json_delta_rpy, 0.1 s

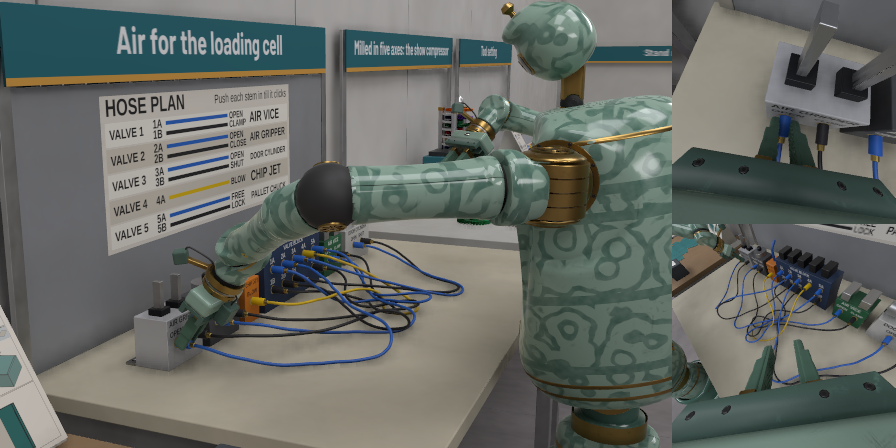R 432 -439 268, 44 63 -64, 82 -57 0, 28. L 684 271 52, 57 1 -82, 2 -100 0, 14. Base. Camera -105 1409 532, 40 -90 -20, -92 -40 0

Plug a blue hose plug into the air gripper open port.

{"left": {"position": {"x": -3.6, "y": 0.0, "z": 0.0}, "grip": 0.07}}
